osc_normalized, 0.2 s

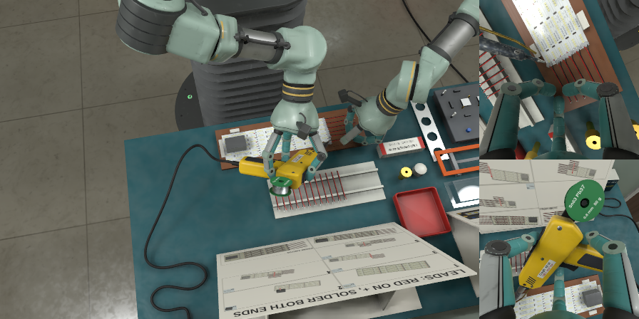R 576 12 163, 67 -19 -72, -51 -82 -26, 63, tips 0 -42 146, 33 19 146, -34 20 146. L 471 203 26, 0 -34 -94, -100 0 0, 13, tips 0 14 133, 12 -7 133, -13 -8 133. Base. Camera 859 -129 951, -38 5 -92, 18 98 -2

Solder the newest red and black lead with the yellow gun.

[0.001, -0.002, 0.005, 0.000, 0.000, 0.000, 0.32, 0.000, 0.000, 0.000, 0.000, 0.000, 0.000, 0.000, 0.000, 0.000, 0.000, 0.000, 0.000, 0.000, 0.000, 0.000, 0.82, 0.000, 0.000, 0.000, 0.000, 0.000, 0.000, 0.000, 0.000, 0.000, 0.000, 0.000, 0.000]
